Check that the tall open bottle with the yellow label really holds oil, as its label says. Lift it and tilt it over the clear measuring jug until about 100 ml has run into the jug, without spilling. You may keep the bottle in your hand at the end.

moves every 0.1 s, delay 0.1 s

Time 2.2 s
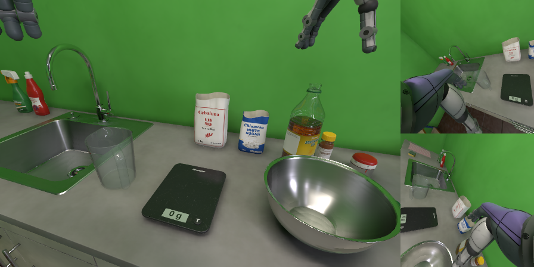C527 R557504345500600500455500589096t515488623i521606624m504606625r487607622e605497274 L459499298500600500545500411096t515512623i521394624m504394625r487393622e415485238

hold
Rt500499499i500502499
Rt500492497i500509496m500505498r500503499
Rt498485492i500513492m500514492r500510495
Rt499480487i500521486m500516488r500514491
Rt500483487i500518486m500515488r500520485
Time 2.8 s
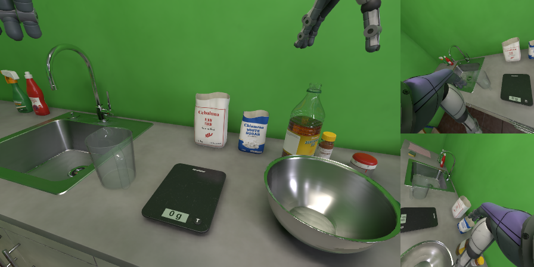C527 R557504345500600500455500589096t515481620i521612622m504612623r487610620e605497274 L459499298500600500545500411096t515512623i521394624m504394625r487393622e415485238

Rt500490491i500512489m500512490r500514488
Rt501496495m500508494r500510492
hold
Rt501501500i500501500m500500501r500500501
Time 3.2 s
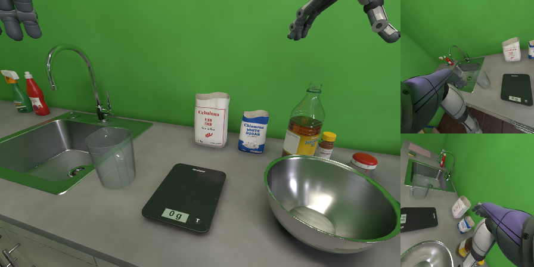C527 R557504345500600500455500589096t514464608i521629607m504629609r487629606e605497274 L459499298500600500545500411096t515512623i521394624m504394625r487393622e415485238

R500501500500502501500t500507506i500494505m500493506r500493506
R501501500500504502500t500512509i500488510m500488509r500488509
R502503500500507503500t500507506i500497501m500499500r500495504
R503504500500511504500t500512507i500493503m500497500r500497502
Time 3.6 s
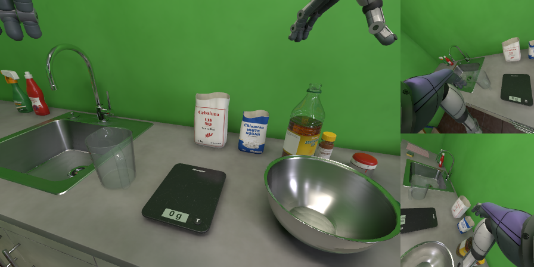C527 R557505345498600500458499591096t515470612i521624612m504624614r487624610e606498273 L459499298500600500545500411096t515512623i521394624m504394625r487393622e415485238

R504506501500514505500t500498499i500497502m500497503r500497502
R505506501500516506500t500497499i500499502m500497504
R505508501501517507500t500496498i500500501m500497503
R506508501502518508500t500501500i500498502m500498501
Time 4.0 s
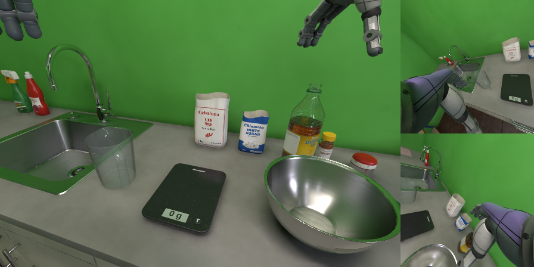C527 R558507345492600501476497597096t515474615i521619615m504620617r487619614e608500272 L459499298500600500545500411096t515512623i521394624m504394625r487393622e415485238

R506509501502518508500t500504502i500500501
R507509502503518507500t500514506i500492504m500494502
R507510502503518507500t500501501i500499501m500500501
R508511502504517508500t500506503i500495502m500498501
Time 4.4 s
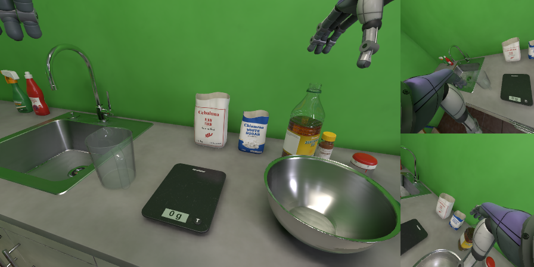C527 R561510346482598508502492600096t515478617i521618616m504617618r487618614e612506270 L459499298500600500545500411096t515512623i521394624m504394625r487393622e415485238

R509512503504517508500t500494497i500503499m500503499
R510512504505517508500
R510512504505516508500
R509512503505514507500e506524502
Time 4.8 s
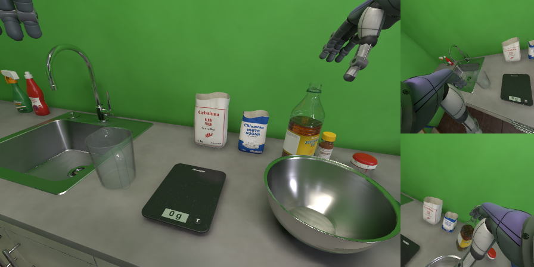C527 R564515347474594520527488595096t515478617i521617617m504618618r487618614e615516271 L459499298500600500545500411096t515512623i521394624m504394625r487393622e415485238

R509512503505512507500t500499500
R509512504505512507500
R511513505506512508500
R513516506507513509500
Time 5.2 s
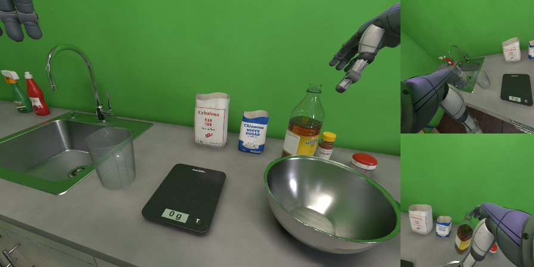C527 R567520349468589532546485588096t515476616i521618617m504618618r487618614e618523269 L459499298500600500545500411096t515512623i521394624m504394625r487393622e414485238

R515517507508513510500
R516519508509513511500
R518521509509512512500
R519522510509511513500
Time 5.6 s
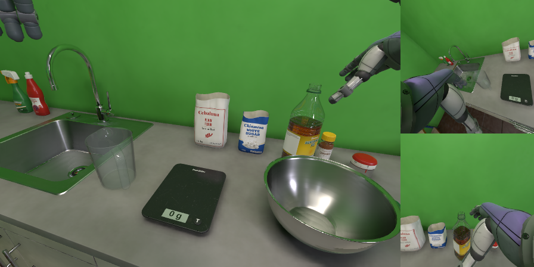C527 R573526353464580548563483576096t515476616i521618617m504619618r487618614e620521257 L459499298500600500545500411096t515512623i521394624m504394625r487393622e414485238

R520522511510509514500
R521523513510508515500
R523525514510506515500
R524526515510505516500
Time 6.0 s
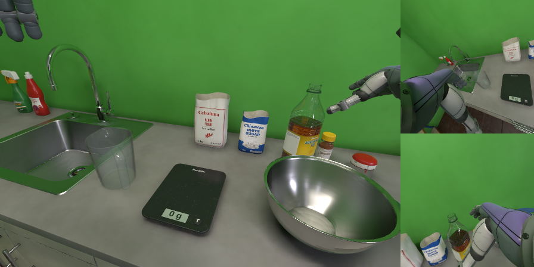C527 R581535358457564564576487564096t515476616i521618617m504619618r487618614e622523249 L459499298500600500545500411096t515512623i521394624m504394625r487393622e414485238

R523525514509504515500
R520522512507503514500
R515517510505501511500
R511512507504500508500
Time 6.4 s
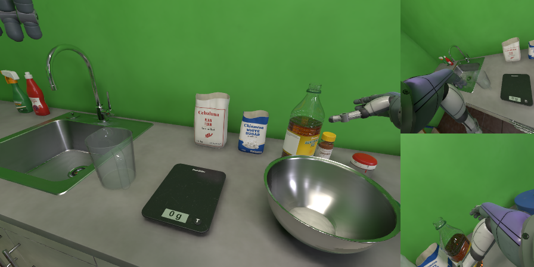C527 R590544364449545573581496559096t515476616i521618617m504619618r487618614e623529245 L459499298500600500545500411096t515512623i521394624m504394625r487393622e414485238

R507507504
R503503502
hold
hold
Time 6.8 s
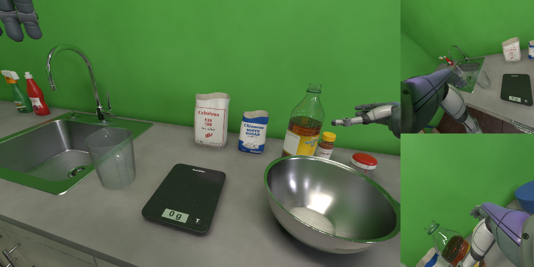C527 R593547366446539575581500559096t515476616i521618617m504619618r487618614e623532245 L459499298500600500545500411096t515512623i521394624m504394625r487393622e414485238

Ri500499500
R498505503t500504503i500497502m500497502r500496503
R495510507t500509504i500494503m500497501
R491517512t500501500i500499501m500498501r500499501
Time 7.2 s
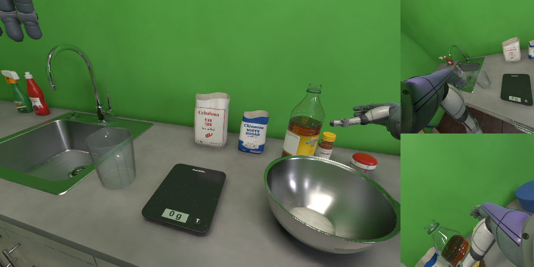C527 R592549367446539575581500559096t515478618i521616618m504617619r487617616e623532246 L459499298500600500545500411096t515512623i521394624m504394625r487393622e414485238

R489523516t500504502i500498501m500499501r500499501
R487524520t500515504i500492503m500495502
R485523522t500501500i500500501m500500501
R484519522t500508502i500494502m500497501r500499500
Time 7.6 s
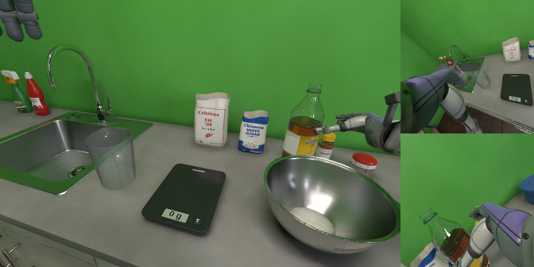C527 R587557374446539575581500559096t515488622i521610621m504614620r488615617e623536254 L459499298500600500545500411096t515512623i521394624m504394625r487393622e414485238

R483516523t500491497i500503499m500500501
R485511521i500502499
R487507518
R491503512
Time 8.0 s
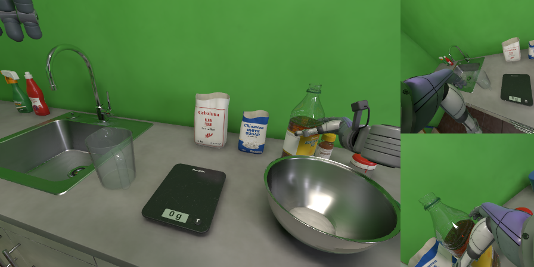C527 R581563383446539574581500559096t515482619i521612620m504613621r488614617e620538265 L459499298500600500545500411096t515512623i521394624m504394625r487393622e414485238

R493501508
R497500504
hold
hold
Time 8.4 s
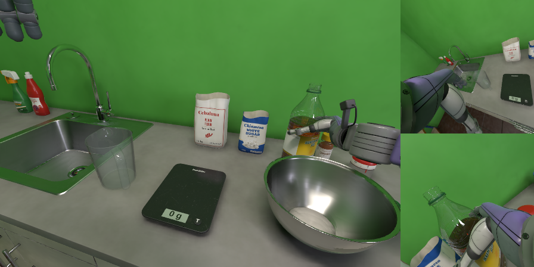C527 R579564386446539575581500559096t515481619i521613620m504613622r488614617e619538270 L459499298500600500545500411096t515512623i521394624m504394625r487393622e415485238

hold
Rt500504503i500495503m500495503r500496503
hold
Rt500505503i500495503m500495503r500495503
Rt500506503i500494503m500494502r500494502
Rt500506502m500494501r500494501
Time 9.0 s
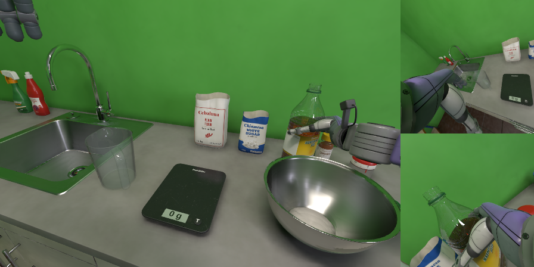C527 R579564386446539575581500559096t515484622i521609623m504609624r488610620e619538270 L459499298500600500545500411096t515512623i521394624m504394625r487393622e414485238

Rt500505502i500495502m500495500r500495501
Rt500499500i500496501m500495500r500495500
Ri500495501m500495500r500494500
Ri500495500m500495500r500495500
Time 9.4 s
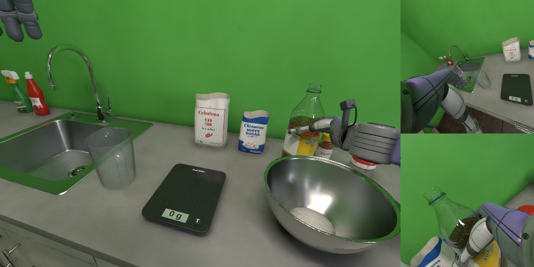C527 R579564386446539575581500559096t515488623i521603625m504602625r488603621e619538270 L459499298500600500545500411096t515512623i521394624m504394625r487393622e415485238

Ri500495500m500495500r500494500
Ri500496500m500495500r500494500
Ri500496500m500495500r500494500
Ri500496500m500495500r500494500
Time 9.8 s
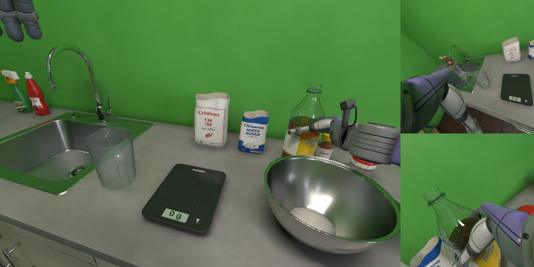C527 R579564386446539575581500559095t515486622i521596626m504596625r488596621e619538270 L459499298500600500545500411096t515512623i521394624m504394625r487393622e415485238

Ri500496500m500495500r500494500
Ri500496500m500495500r500494500
Ri500496500m500495500r500494500
Ri500496500m500501500r500500501
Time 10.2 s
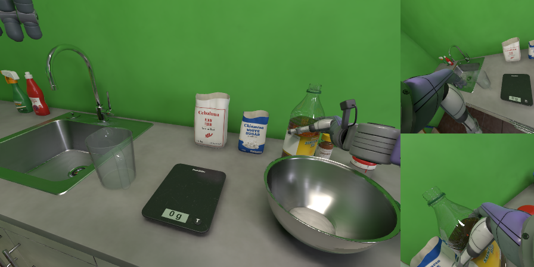C527 R579564386446539575581500559090t515486622i521591626m504590625r488589621e619538270 L459499298500600500545500411096t515512623i521394624m504394625r487393622e415485238

Ri500496500m500501500r500501500
R500500500500500501500t501507502i500499500m500499500r500499500
Rt501518504i500493500m500494499
Rt501527505i500487500m500491499r500497500
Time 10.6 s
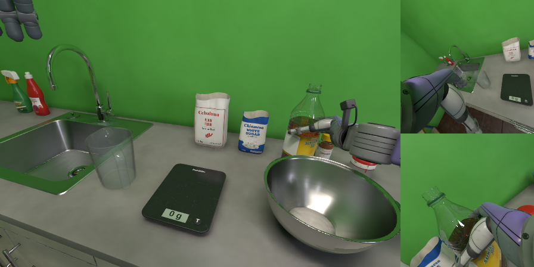C527 R579564386446539575581500559089t515486622i521589625m504590625r488588622e619538270 L459499298500600500545500411096t515512623i521394624m504394625r487393622e415485238

Rt500528504i500483499m500491499r500495500
Rt499526503i500479498m500486498r500494500
Rt498524503i500479498r500494500
Rr500494500
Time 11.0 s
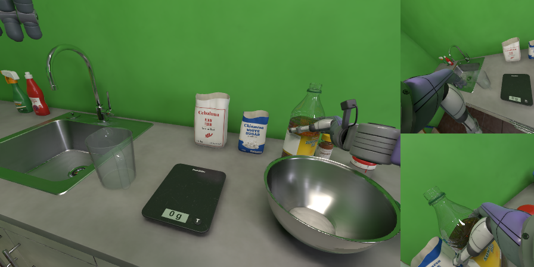C527 R579564386446538575581500559075t516497625i521587625m504587625r488587622e619538270 L459499298500600500545500411096t515512623i521394624m504394625r487393622e415485238

Rr500494499
hold
R500499501
R500495501
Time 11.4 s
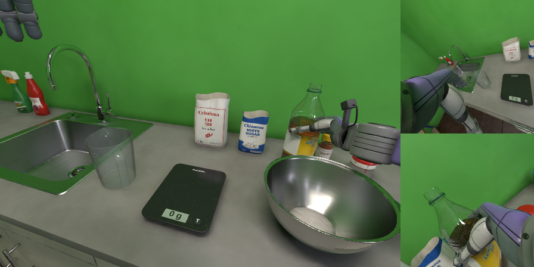C527 R579564386446538575581500559074t515497625i521586625m504585625r487585621e619538270 L459499298500600500545500411096t515512623i521394624m504394625r487393622e415485238

R497488500t499522502r501494500
R492478499501499500500
R484471496501497500500
R475467493500494500500
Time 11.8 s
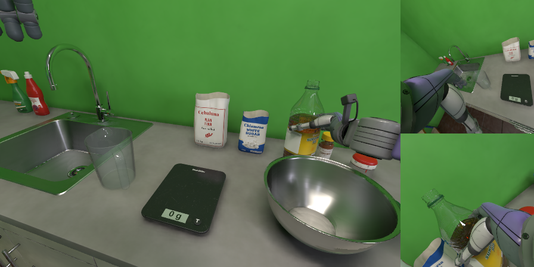C527 R577560386445538574581500559072t512498625i521585625m503586625r487586622e619538270 L459499298500600500545500411096t515512623i521394624m504394625r487393622e414485237

R466468491500492500500e499501505
R458470489500489500500t504520502e497502508
R453474487499488500500
R451477486498488500500
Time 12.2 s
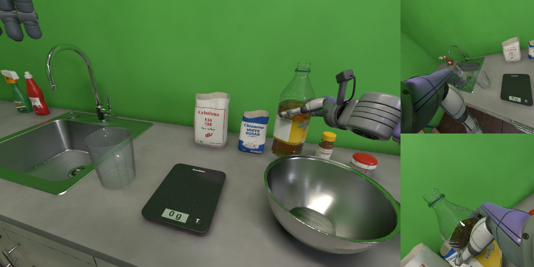C527 R564548383438539568574500567072t512498625i521585625m504585625r488585622e618538272 L459499298500600500545500411096t515512623i521394624m504394625r487393622e414485238

R450482485496488501500
R449484485495488501500
R448486484493488501500
R448487484492489502500
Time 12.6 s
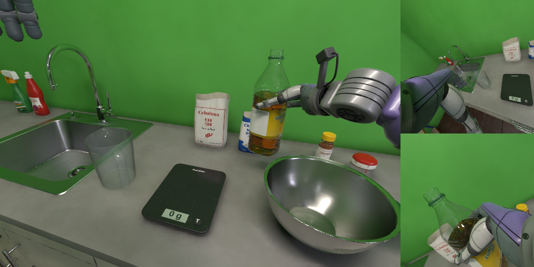C527 R543540377427541555561505579071t514499625i521585625m504585625r488585622e615537279 L459499298500600500545500411096t515512623i521394624m504394625r487393622e415485238

R448489483491490502500
R448490483491490502500
R448492483490490503500t503518502m501489499r500494500
R449493483489490504500
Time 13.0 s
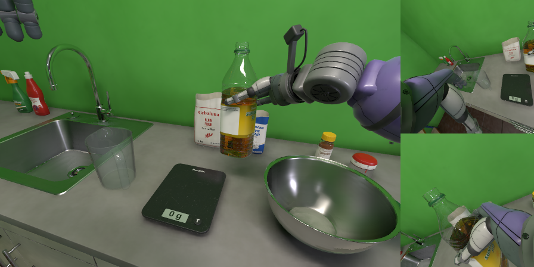C527 R521536369419544538549516586071t513499625i521585625m504585625r488585622e608535291 L459499298500600500545500411096t515512623i521394624m504394625r487393622e414485238

R449494482488491504500e473490527 Le500500499
R447495482488491504500e470489527
R448496482488492504500e468488525
R448498481487493504500
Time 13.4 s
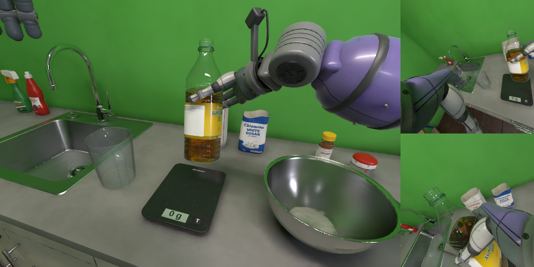C527 R499534362412544519536532588072t513499625i521585625m504585626r487585622e597531302 L459499298500600500545500411096t515512623i521394624m504394625r487393622e415485237

R448498481487493504500
R448501481486493505500
R447502481485494505500
R449503481485495505500e462497517
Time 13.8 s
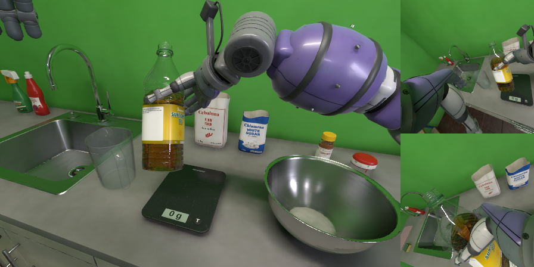C527 R476534354409541502524550583072t513499625i521585626m504586626r487585622e582528312 L459499298500600500545500411096t515512623i521394624m504394625r487393622e415484237

R448505480484495506500e461497515
R449506480484495506500t505518502i499482498e462499512
R451509481483496506500e460505511
R452512481481496506500e461508509
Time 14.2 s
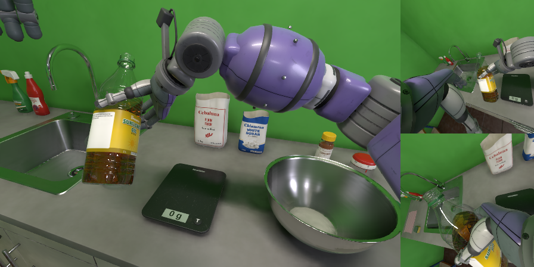C527 R455537345406532488514568572072t513499625i521585625m504586626r487586622e566528318 L459499298500600500545500411096t515512623i521394624m504394625r487393622e415485237

R460515484482497505500e468510506
R468515487483498505500
R479514492486499504500
R487514494488499502500
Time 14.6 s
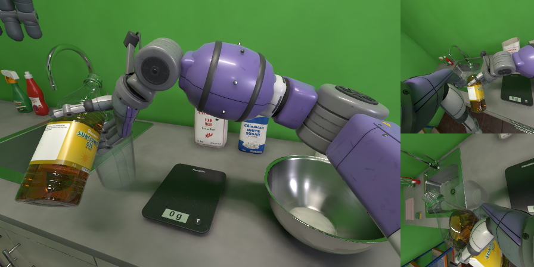C527 R437542338405520477505584554071t514499625i521585625m504586626r487586622e552532321 L459499298500600500545500411096t515512623i521394624m504394625r487393622e415484237

R493510497491500501500
R498507498493500501500
R500504499495500500500
R501500500497500500500
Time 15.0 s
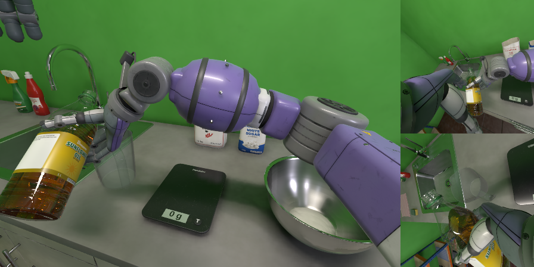C527 R433548337405515474502590543071t514499625i521585625m504586626r488586622e549536322 L459499298500600500545500411096t515512623i521394624m504394625r487393622e415485237

hold
hold
hold
R500499499498500500500
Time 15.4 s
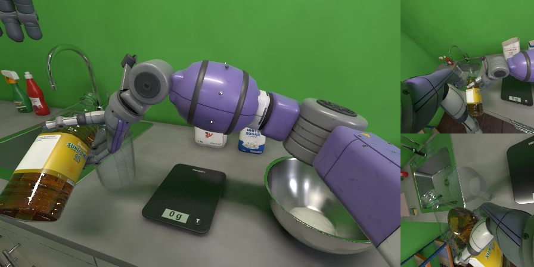C527 R433548337405514474502591541071t514499625i521585625m504586626r488586622e549537322 L459499298500600500545500411096t515512623i521394624m504394625r487393622e415485237

hold
R501499500497501500500
R501498500495502501500
R502499499492502501500
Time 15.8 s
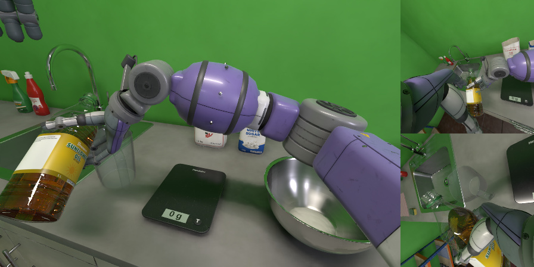C527 R433548337404514474502592540071t514499625i521585625m504586626r488586622e549537322 L459499298500600500545500411096t515512623i521394624m504394625r487393622e415485237

R502499499490503502500
R502499500489503502500
R502498500489503502500
R502496499489502502500t502525501i500483498r500496499
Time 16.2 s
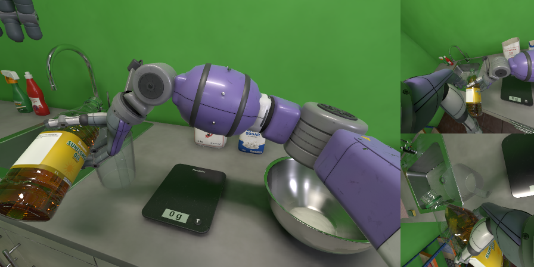C527 R434548337403508476501596529071t514499626i521585625m504586626r488586622e550539322 L459499298500600500545500411096t515512623i521394624m504394625r487393622e415485237

R502495498489502502500
R501494497490501501500
R500495498491500500500r500496500
R499495498493500500500
